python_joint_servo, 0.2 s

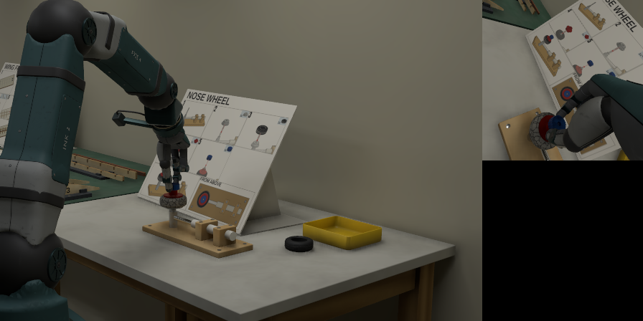R joints -34 14 101 28 0, 521 331 956, 0 0 -100, 83 56 0, 11, tips 15 28 124, 15 63 125, 7 45 70. Torso joints 477. Base. Camera -364 -1057 1314, 60 78 -18, 80 -61 2
arm.servo_j([-0.596, 0.240, 1.770, 0.486, 0.004])
arm.gripper.move(0.011)
arm.move_thumb(0.015, 0.028, 0.124)
arm.move_index(0.015, 0.063, 0.125)
arm.move_middle(0.007, 0.045, 0.070)
torso.move(0.477)
base.move(0.000, 0.000, 0.000)

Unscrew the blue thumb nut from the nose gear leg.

arm.gripper.move(0.000)
arm.move_thumb(0.012, 0.046, 0.119)
arm.move_index(0.018, 0.045, 0.119)
arm.move_middle(0.007, 0.045, 0.069)
